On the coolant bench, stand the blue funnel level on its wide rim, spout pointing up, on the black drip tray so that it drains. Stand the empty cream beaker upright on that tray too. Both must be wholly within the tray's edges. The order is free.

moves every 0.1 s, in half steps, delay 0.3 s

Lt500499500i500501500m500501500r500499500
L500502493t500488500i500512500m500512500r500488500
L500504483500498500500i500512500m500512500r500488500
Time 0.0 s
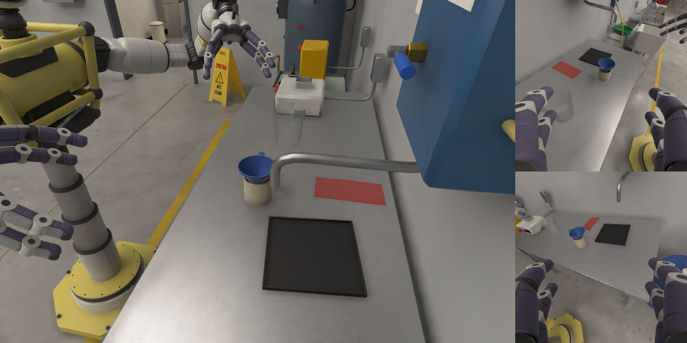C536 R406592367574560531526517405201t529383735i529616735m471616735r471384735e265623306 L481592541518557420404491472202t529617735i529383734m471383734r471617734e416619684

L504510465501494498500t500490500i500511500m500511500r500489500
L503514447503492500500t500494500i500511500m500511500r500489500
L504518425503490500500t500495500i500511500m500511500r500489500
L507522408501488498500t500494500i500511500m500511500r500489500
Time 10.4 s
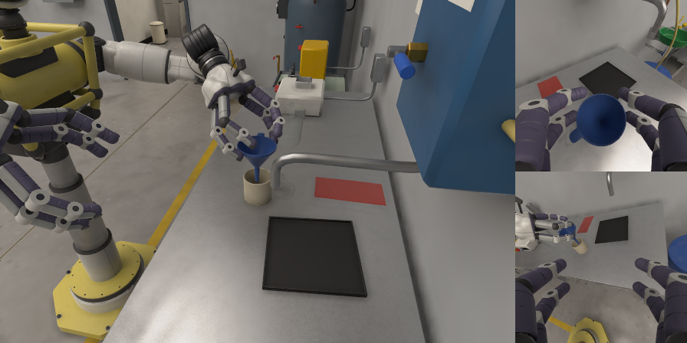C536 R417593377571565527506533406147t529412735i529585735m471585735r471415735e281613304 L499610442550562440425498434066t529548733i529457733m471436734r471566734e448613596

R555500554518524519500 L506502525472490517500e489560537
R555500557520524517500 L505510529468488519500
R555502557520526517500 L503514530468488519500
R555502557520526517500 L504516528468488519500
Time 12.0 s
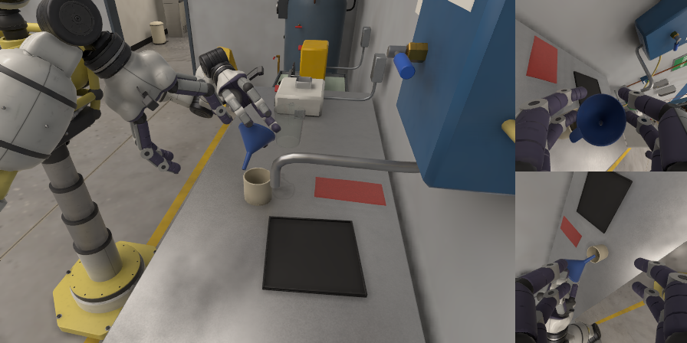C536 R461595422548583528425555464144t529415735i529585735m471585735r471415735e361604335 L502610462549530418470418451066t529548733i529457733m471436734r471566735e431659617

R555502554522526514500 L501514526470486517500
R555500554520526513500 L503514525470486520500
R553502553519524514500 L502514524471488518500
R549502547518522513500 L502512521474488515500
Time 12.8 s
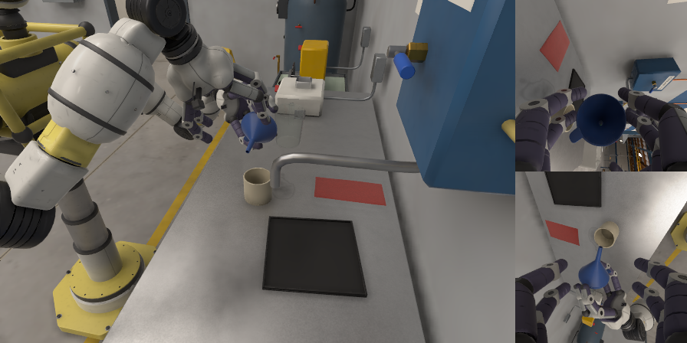C536 R484596446536585538407534511144t529415735i529585735m471585735r471415735e382600359 L503614474558509419502401490066t529548733i529457733m471436734r471566735e407688613

R502500501
R500500500
hold
R500500500
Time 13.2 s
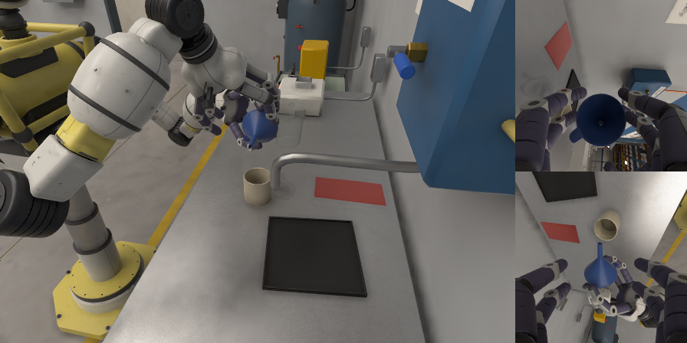C536 R489596451535584541406528522144t529415735i529585735m471585735r471415735e385600364 L504615476562505421508400499066t529548733i529457733m471436734r471566735e402693610

hold
hold
hold
R504508505t500508500i500497500m500497500r500503500
R509520512497500500500i500496500m500496500r500504500
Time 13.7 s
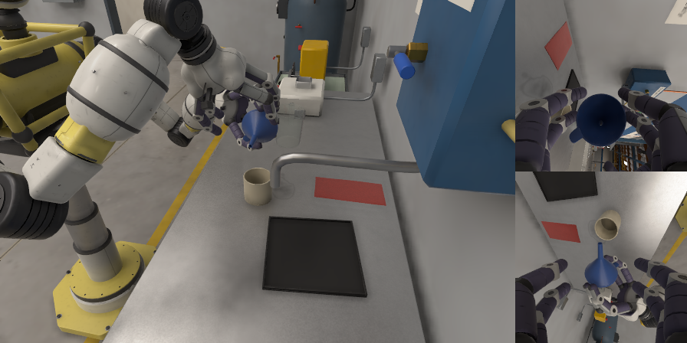C536 R489596451536584541407529522144t529415735i529585735m471585735r471415735e385601364 L504615476562505422508400499066t529548733i529457733m471436734r471566735e401693609

R519538522t500507500i500496500m500496500r500504500e512518521
R525550529497500500500t500501500i500496500m500496500r500504500
R527560531t500499500i500496500m500496500r500504500
R525558529t500499500i500496500m500496500r500504500
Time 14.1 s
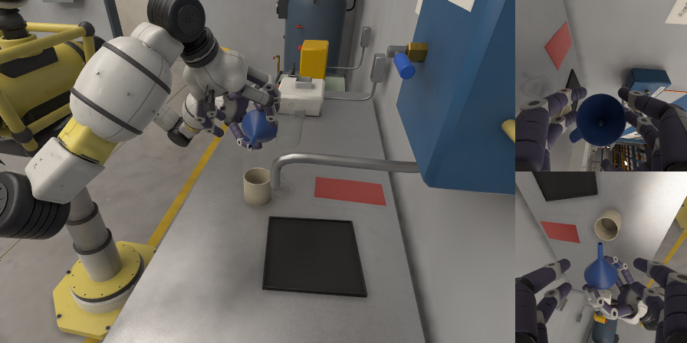C536 R490599453536584540407529521135t529422735i529582735m471582735r471418735e385601364 L504615475562505422508400499066t529548733i529457733m471436734r471566735e401693609

R522552524498500499500t500497500i500499500m500499500r500501500
R517542518t500502500i500495500m500495500r500505500
R512530514t500502500i500499500m500499500r500501500
R507518510t500504500i500495500m500495500r500505500
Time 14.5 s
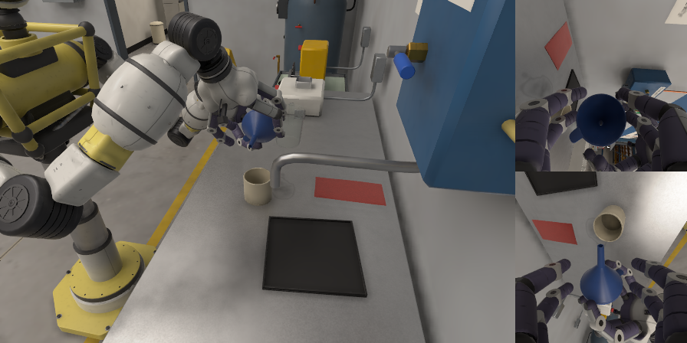C536 R496611459535585540406528521131t529422735i529578735m471578735r471422735e388607369 L504615475562505422508400499066t529548733i529457733m471436734r471566735e401693609

R502508504t500501500i500501500m500501500r500499500
R500502500
hold
Rt500505500i500494500m500494500r500506500
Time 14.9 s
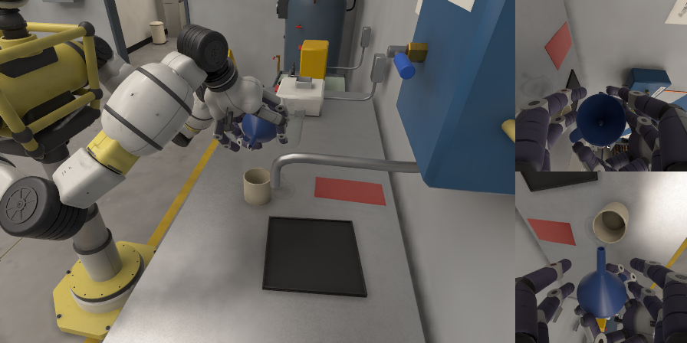C536 R498617462535585539407529520125t529424735i529575735m471575735r471425735e388609371 L504615476562505422508400499066t529548733i529457733m471436734r471566735e401693609

Rt500511500i500488500m500488500r500512500
Rt500511500i500488500m500488500
Rt500511500i500488500m500488500r500512500
Rt500511500i500488500m500501500r500499500
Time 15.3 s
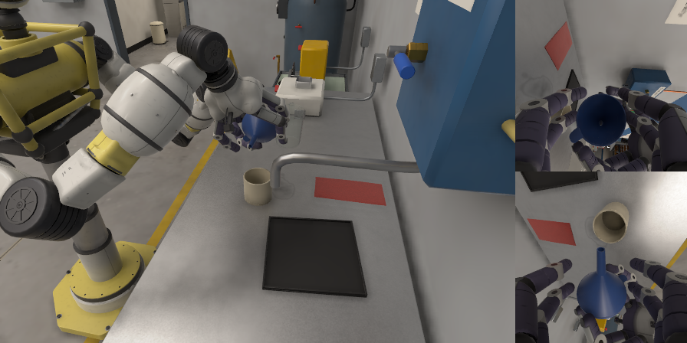C536 R498617462535585539407529521121t529426735i529573735m471573735r471427735e388610371 L504615476562505422508400499066t529548733i529457733m471436734r471566735e401693609

Rt500511500i500488500r500499500
Rt500512500i500488500
Rt500499500i500499500m500496500r500504500
Rt500499499i500498499m500491499r500509499
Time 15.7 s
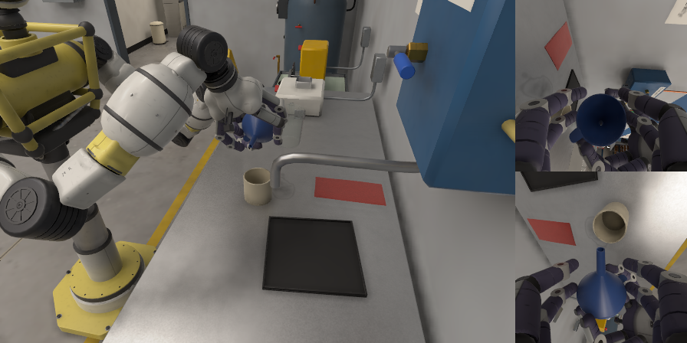C536 R498617462535585539407529521090t529442735i529558735m471569735r471432735e388610371 L504615476562505422508400499066t529548733i529457733m471436734r471566735e401693609

Rt500502499i500494498m500486499r500514499
Rt500506499i500491498m500485499r500515499
Rt500505499m500485499
Rr500514499
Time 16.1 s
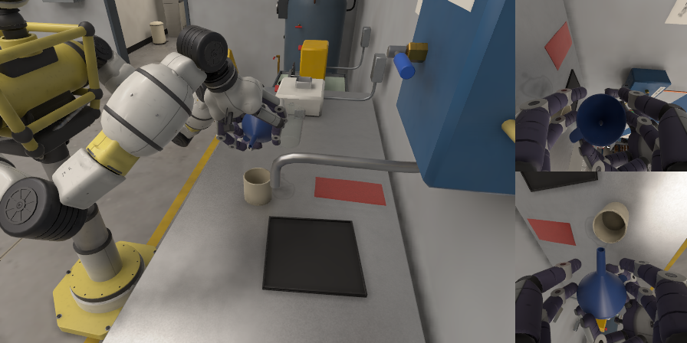C536 R498617462535585539407529521080t529445734i529552734m471568735r471433735e388610371 L504615476562505422508400499066t529548733i529457733m471436734r471566735e401693609

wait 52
Lt500506501i500494501m500509500r500490500
Lt500516501i500480502m500499500r500499500
Lt500523501i500471501m500491500r500507500
Lt500519500i500476501m500490500r500508500
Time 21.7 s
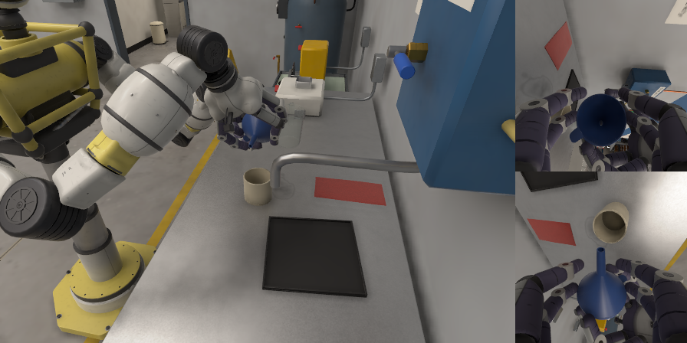C536 R498617462535585539407529521066t529452733i529544733m471567735r471434735e388610371 L504615476562505422508400499066t529548733i529457733m471436734r471566735e401693609

Lm500491500r500508500
Li500495500m500497500r500503500
hold
Lt500504500i500496500m500497500r500503500
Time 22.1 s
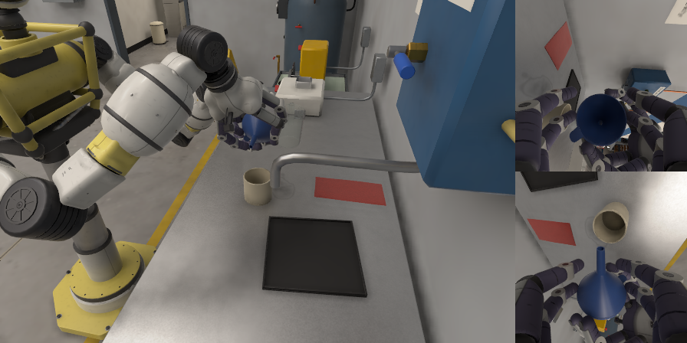C536 R498617462535585539407529521066t529452733i529544733m471567735r471434735e388610371 L504615476562505422508400499114t529571735i529431735m471429734r471572735e401693609

R499500492 L502500511i500496500
R497500480 L505500524
R499502464496498499500 L505504534505502496500
R505504451490494500500 L503506535512504494500
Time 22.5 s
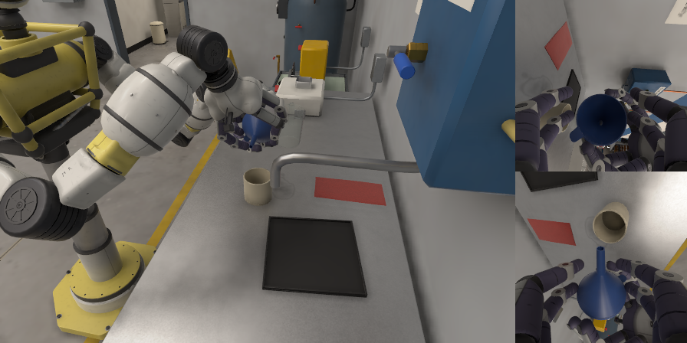C536 R498617462535585539407529521066t529452733i529544733m471567735r471434735e388610371 L504615476562505422508400499126t529576734i529425735m471424735r471576735e401693609

R515506441483492500500 L499510524518506489500
R523506437477490498500 L492512504525508487500
R531510436471486495500 L487516490529510485500
R540514437466486495500 L483516482532512484500
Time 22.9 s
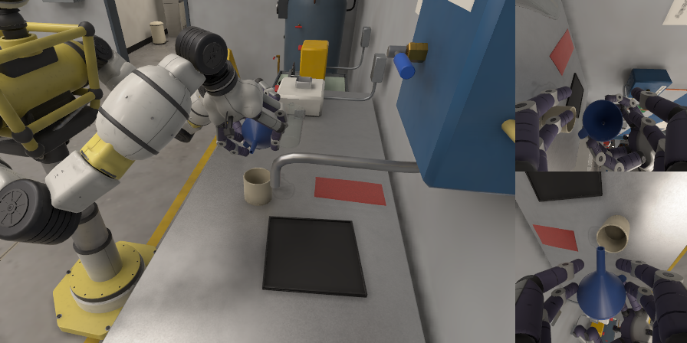C536 R499618453535587536406531516066t529452733i529544733m471567735r471434735e387609368 L504616483561508421504400493129t529577734i529423735m471423734r471578735e402691617

R545514441464486495500 L483518480533512483500
R542514444462486494500 L483516480533510483500
R539512442463486492500 L483514480532510481500
R541514439463486492500 L481514478533512483500
